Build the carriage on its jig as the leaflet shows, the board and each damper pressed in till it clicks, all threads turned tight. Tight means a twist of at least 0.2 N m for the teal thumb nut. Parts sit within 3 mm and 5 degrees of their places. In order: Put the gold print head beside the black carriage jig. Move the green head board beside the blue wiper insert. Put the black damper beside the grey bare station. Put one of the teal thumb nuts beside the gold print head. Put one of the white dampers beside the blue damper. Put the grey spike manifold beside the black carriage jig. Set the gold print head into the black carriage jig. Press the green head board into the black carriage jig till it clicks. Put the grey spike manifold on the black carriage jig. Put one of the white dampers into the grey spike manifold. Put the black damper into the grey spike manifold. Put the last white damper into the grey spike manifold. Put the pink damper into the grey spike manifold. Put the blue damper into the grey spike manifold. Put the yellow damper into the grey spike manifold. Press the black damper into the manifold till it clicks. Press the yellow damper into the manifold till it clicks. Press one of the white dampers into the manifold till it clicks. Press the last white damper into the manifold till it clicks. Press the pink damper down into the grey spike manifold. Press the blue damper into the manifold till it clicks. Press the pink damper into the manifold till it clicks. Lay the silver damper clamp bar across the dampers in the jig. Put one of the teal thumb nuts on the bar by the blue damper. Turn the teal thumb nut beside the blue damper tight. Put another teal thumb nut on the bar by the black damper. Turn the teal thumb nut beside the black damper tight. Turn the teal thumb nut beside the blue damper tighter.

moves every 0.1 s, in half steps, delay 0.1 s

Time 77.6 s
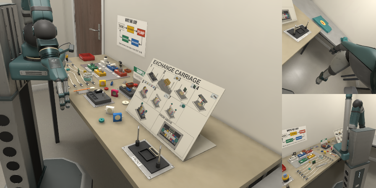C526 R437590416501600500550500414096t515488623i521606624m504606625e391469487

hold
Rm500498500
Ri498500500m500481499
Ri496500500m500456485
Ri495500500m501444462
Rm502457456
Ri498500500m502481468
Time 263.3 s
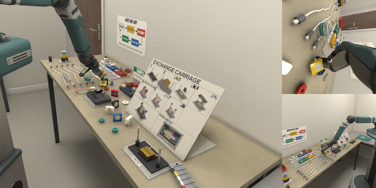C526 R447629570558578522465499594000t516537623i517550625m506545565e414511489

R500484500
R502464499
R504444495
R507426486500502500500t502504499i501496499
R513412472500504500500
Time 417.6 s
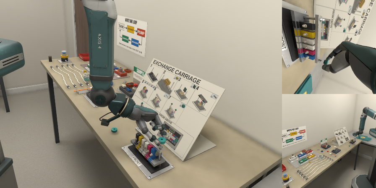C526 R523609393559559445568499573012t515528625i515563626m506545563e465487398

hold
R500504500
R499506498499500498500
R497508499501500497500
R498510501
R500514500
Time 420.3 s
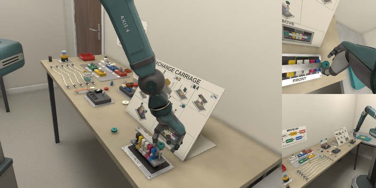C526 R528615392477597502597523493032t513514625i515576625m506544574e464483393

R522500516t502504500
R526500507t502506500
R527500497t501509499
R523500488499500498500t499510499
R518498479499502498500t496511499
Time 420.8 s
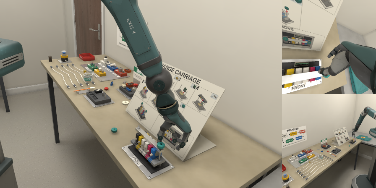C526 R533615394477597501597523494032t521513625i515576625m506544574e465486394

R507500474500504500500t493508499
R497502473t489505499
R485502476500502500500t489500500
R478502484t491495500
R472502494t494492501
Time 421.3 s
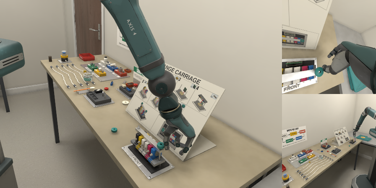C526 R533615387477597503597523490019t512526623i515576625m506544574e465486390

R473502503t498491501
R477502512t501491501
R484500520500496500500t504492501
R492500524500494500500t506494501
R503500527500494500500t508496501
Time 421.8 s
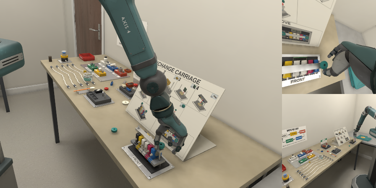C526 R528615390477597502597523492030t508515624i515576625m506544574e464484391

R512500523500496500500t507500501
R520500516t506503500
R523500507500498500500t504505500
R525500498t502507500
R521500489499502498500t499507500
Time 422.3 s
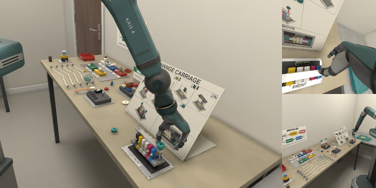C526 R533615394477597501597523495034t520512625i515576625m506544574e465486394

R518500479t497508500
R507500474500504500500t494507499
R496502472500504500500t490505499
R485504474500504500500
R476504482t488496500
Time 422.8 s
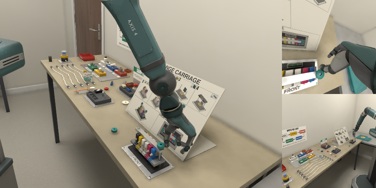C526 R535615388478597502597522491019t519526623i515576625m506544574e465487391

R470502493t491493501
R470502505t494490501
R475502513500498500500t498489501
R481502519500496500500t502490501
R490502525500496500500t505492501
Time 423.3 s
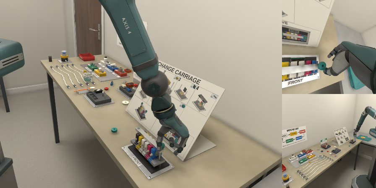C526 R529615389478597502597522491027t506519623i515576625m506544574e464484391

R501500528500496500500t508495501
R511500524500496500500t508499501
R519500514t507503500
R522500505t505505500
R524500497t502507500
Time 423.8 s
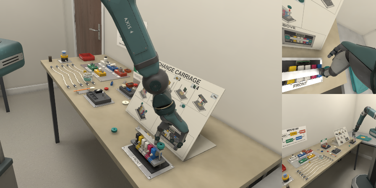C526 R531615394477597501597523495036t517510625i515576625m506544574e464485394

R521500489t500508500
R516500480500502500500t497509500
R507500474500504500500t494509499
R499500472500504500500t491508499
R487502473500504500500t489505499
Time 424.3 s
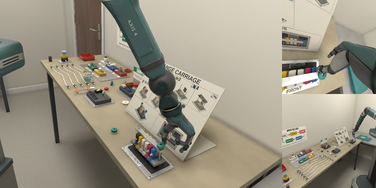C526 R535615391478597502597523492026t528519624i515576625m506544574e465487393

R477504479t486499500
R470504493t487494501
R468504506t490490501
R474502515500498500500t495488501
R481502519500496500500t501489501
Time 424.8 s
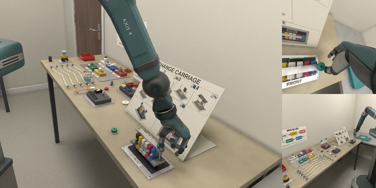C526 R530615388477597502597523490023t507523623i515576625m506544574e464485390

R492502524500494500500t504492501
R503500527500494500500t507495501
R512500523t508499501
R519500514500498500500t508503501
R522500505t506506500
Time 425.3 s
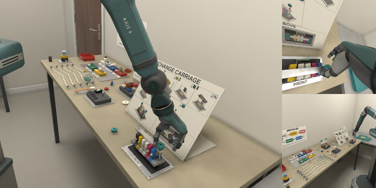C526 R530616394478597501597523494036t512509625i515576625m506544574e464484394

R525498498t504509500
R523498488500502500500t501510499
R518500479500504500500t498511499
R509500473500504500500t494510499
R499500472500504500500t491508499
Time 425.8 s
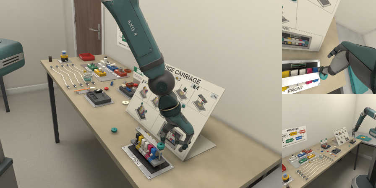C526 R535615392477597502597523493030t526515624i515576625m506544574e465487393

R487502473500504500500t489505500
R477504479t487499500
R471504492t489494501
R470504505t492491501
R475502513500498500500t497489501
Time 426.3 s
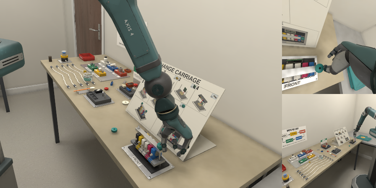C526 R531615387478597502597523490018t510527623i515576625m506544574e465486390

R481502519500496500500t501488501
R490502525500496500500t505490502
R499500529500496500500t508493502
R511500524500496500500t509498501
R518500517500496500500t508502500
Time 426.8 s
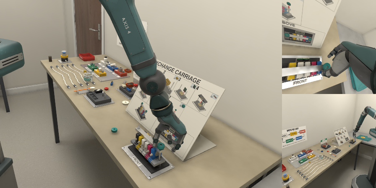C526 R529616393478597501597522494035t510511625i515576625m506544574e464484393

R515498516500496500500t506505500
R510496520500496500500t504506500
R505496516t501505500
Rt498503500
hold
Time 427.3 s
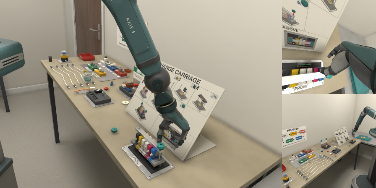C526 R532615397478597501597522497030t518516625i515576625m506544574e465485396

hold
R498502494
R499502487500502500500
R507502481500504500500
R516500480500504500500
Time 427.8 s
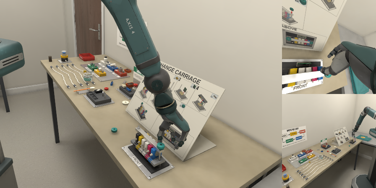C526 R532615395478597501597522496029t516517625i515576625m506544574e465485395

R518500479500504500500
R514500474500504500500t494503499
R503500472500504500500t490503499
R492502472500504500500t487501499
R480504477t485496500
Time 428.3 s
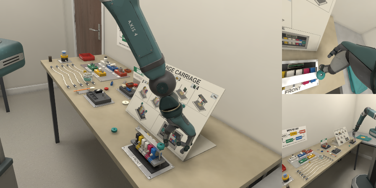C526 R535615390478597502597522491022t522524623i515576625m506544574e465487392

R472504487498500501500t489492500
R472502501t493490501
R476500511t498493500
R482500516500498500500t503497501
R490500521500496500500t506500501
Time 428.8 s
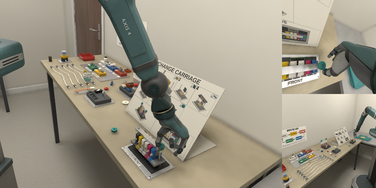C526 R529616388478597502597522491030t508516624i515576625m506544574e464485390

R497500525500494500500t506502501
R506500525500494500500t506503500
R516500521t507505500
R523500514500498500500t506506500
R525500503t504508500
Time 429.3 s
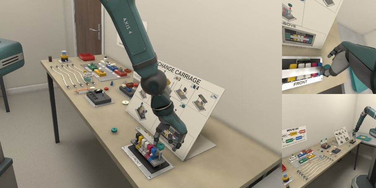C526 R530616394477597501597523495033t516512625i515576625m506544574e464484394

R526498493500502500500t501509499
R522498483t499509499
R516500478500504500500t496509499
R504500473500504500500t492507499
R495500470500504500500
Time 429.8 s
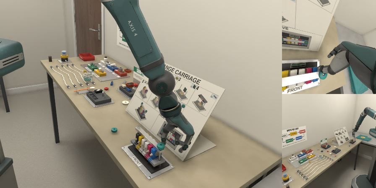C526 R535615391477597502597523492025t528520624i515576625m506544574e465487392

R485502474500504500500t488502500
R476502482t485496501
R476502485500502500500t488491501
R480500484t491488501
R492498488500502500500t498492501
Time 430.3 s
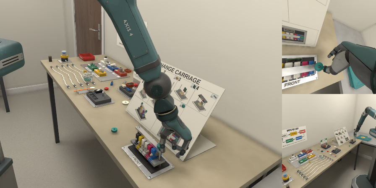C526 R531615386477597503597523489023t511523624i515576625m506544574e464486390

R498498494t504496501
Rt506499501
Rt505500500
hold
hold
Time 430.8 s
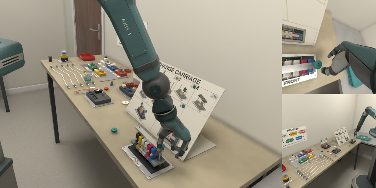C526 R530615385477597503597523488028t515518624i515576625m506544574e464485389

R500498500
hold
R500496500
R500488500
R499480503499498498500
R487472518495486492500
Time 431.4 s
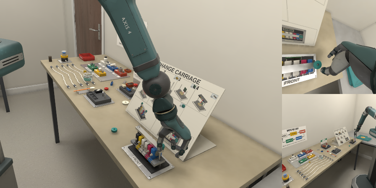C526 R530614385477597503597523488028t515517624i515576625m506544574e464484389

R474468538489472483500
R458476565481456474500
R442488584474442467500
R428502596469436463500
R422510600468434461500
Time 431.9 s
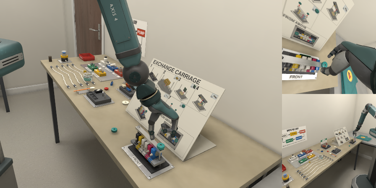C526 R521608399503598482597502524028t515517624i515576625m506544574e459473400

R416516599466436462500
R412524597467438464500
R410532593467440467500
R410538589468442468500
R409544584472446471500
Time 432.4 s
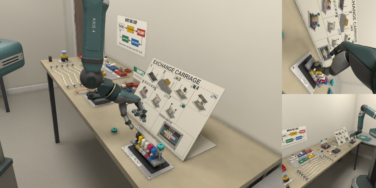C526 R500613423549581468565490575028t515517624i515576625m506544574e462485419

R412550578474450474500
R423558569478454476500
R434562557483462480500
R457558537490476488500
R479548518494488494500
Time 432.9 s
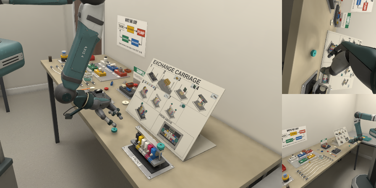C526 R481625440575562477531498595028t515517624i515576625m506544574e461506436

R491528508
R498510504500498500500
hold
hold
R500508500t500505500i500495500
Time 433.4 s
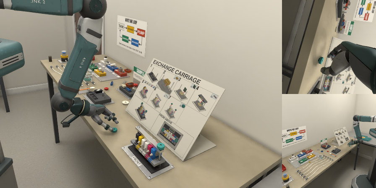C526 R479632443578559480525500597028t515517624i515576625m506544574e460514439

R499520498
R499522498i500495500
R500518500t500504500i500495500
R500512500t500504500i500495500
R498508501i500495500
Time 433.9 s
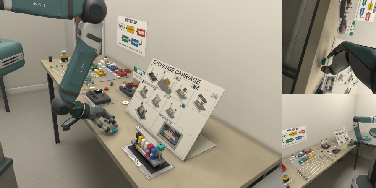C526 R479635443578559480525500597020t515522624i515571625m506544574e460518439

R500504500t500504500i500495500
Rt500504500i500495500
R500500500t500504500i500495500
Rt500501500i500499500
Rt500504499i500495499m500500499
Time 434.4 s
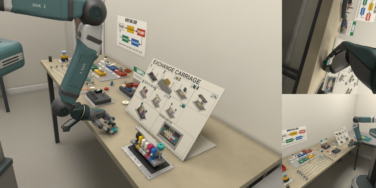C526 R479637443578559480525500597013t515527625i515565626m506544574e460519439

Rt500506498i501493498m500500497
R500498500t500507498
R500490500i501493498m500500497
R502478499t500508499i501492498m500500497
R506458494500502500500m500500497
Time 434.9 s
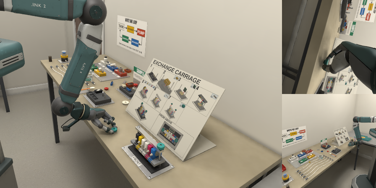C526 R479636443578559480525500597011t515528624i515563625m506544571e460518439

R513438487500504500500t501508498m500500497
R534424471500512500500
R555420453500518500500m500500497
R570424439500522500500
R576430433499524498500
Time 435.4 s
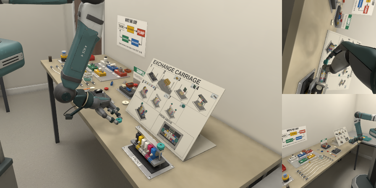C526 R487617435576559472535500594011t515528624i515563626m507544566e462495429

R572444435500522500500m500500497
R565460442500518500500
R550488459500514500500
R530512473500508500500m500501499
R513516487
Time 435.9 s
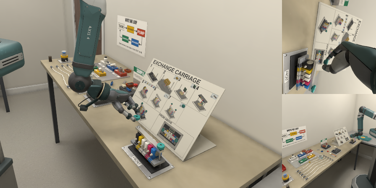C526 R504607421570560461550499587011t515528624i515563626m507544563e463486417

hold
hold
hold
R500502500
R500504500503502501500
